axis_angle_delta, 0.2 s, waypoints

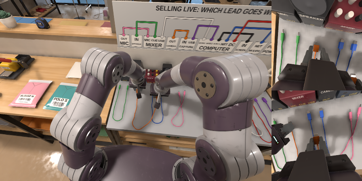R 439 -70 76, 34 1 -94, 3 -100 0, 20. L 509 47 39, 34 0 -94, 0 -100 0, 30. Base. Camera 17 8 649, 61 7 -79, 11 -99 0

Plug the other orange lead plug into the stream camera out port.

right position: 0.0 0.0 0.0; gripper: 0.0
left position: 0.0 0.0 -1.8; rotation: -0.13 -0.38 -0.92 0.2
base: 0.0 0.0 0.0
